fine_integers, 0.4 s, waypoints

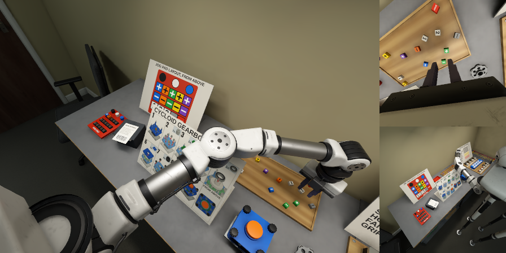R 807 -371 118, -2 0 -100, -25 -97 1, 25. Base. Camera 336 -193 727, 53 42 -74, 64 -77 2
80748,-37129,11818,31117,-3889,-243,2536,0,0,0

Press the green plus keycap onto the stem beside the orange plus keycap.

80544,-38522,8056,30923,-5048,-150,2536,5,-44,1
